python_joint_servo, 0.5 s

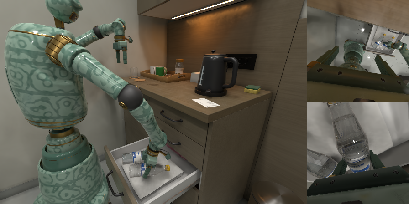R joints 61 46 -114 60 -85 52 -162, 343 -386 64, -29 16 -94, -45 -89 -1, 62. L joints 130 17 -94 103 -96 107 -130, 411 20 614, 0 0 -100, 0 -100 0, 110. Torso joints 265. Camera 63 -912 664, 51 79 -33, 84 -54 -1
right.servo_j([1.057, 0.805, -1.995, 1.056, -1.481, 0.915, -2.831])
right.gripper.move(0.062)
left.servo_j([2.265, 0.295, -1.649, 1.791, -1.675, 1.864, -2.261])
left.gripper.move(0.110)
torso.move(0.265)

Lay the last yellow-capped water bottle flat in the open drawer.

right.servo_j([1.059, 0.807, -1.996, 1.058, -1.481, 0.916, -2.830])
right.gripper.move(0.085)
